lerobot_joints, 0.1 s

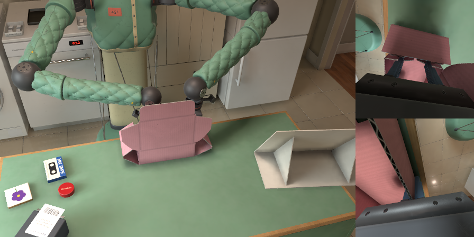R joints 77 24 -91 99 81 -73 -16, 723 100 17, -2 23 -97, -100 -3 1, 3. L joints 99 43 -113 101 94 -72 -33, 794 211 85, 0 -1 -100, 100 1 0, 54. Torso joints 721. Base. Camera 1851 -89 1092, -74 17 -66, 20 98 3
{"right_j1.pos": 76.6, "right_j2.pos": 23.5, "right_j3.pos": -91.2, "right_j4.pos": 99.3, "right_j5.pos": 80.7, "right_j6.pos": -72.7, "right_j7.pos": -15.9, "right_grip.pos": 2, "left_j1.pos": 99.3, "left_j2.pos": 43.0, "left_j3.pos": -112.6, "left_j4.pos": 100.7, "left_j5.pos": 93.8, "left_j6.pos": -72.0, "left_j7.pos": -33.4, "left_grip.pos": 49, "t1.pos": 721.2, "forward.pos": 0.0, "left.pos": 0.0, "turn_left.pos": 0.0}

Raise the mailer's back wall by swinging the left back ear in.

{"right_j1.pos": 76.6, "right_j2.pos": 23.3, "right_j3.pos": -91.5, "right_j4.pos": 99.2, "right_j5.pos": 80.0, "right_j6.pos": -72.8, "right_j7.pos": -15.6, "right_grip.pos": 0, "left_j1.pos": 98.8, "left_j2.pos": 42.7, "left_j3.pos": -112.8, "left_j4.pos": 100.1, "left_j5.pos": 93.6, "left_j6.pos": -71.7, "left_j7.pos": -33.6, "left_grip.pos": 49, "t1.pos": 720.2, "forward.pos": 0.1, "left.pos": 0.0, "turn_left.pos": 0.0}
